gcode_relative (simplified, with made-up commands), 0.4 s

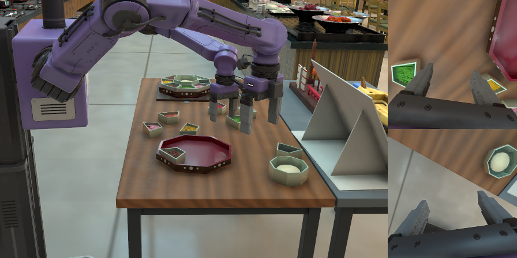R 549 -350 1028, 0 0 -100, 86 50 0, 94. L 588 105 875, 0 -1 -100, -94 -35 0, 72. Base. Camera 175 -1286 1413, 20 90 -38, 98 -20 3

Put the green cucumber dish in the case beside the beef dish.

T2 G91 G1 X58.4 Y57.2 Z-0.4 A0.1 B0.2 C-1.9 S72.1
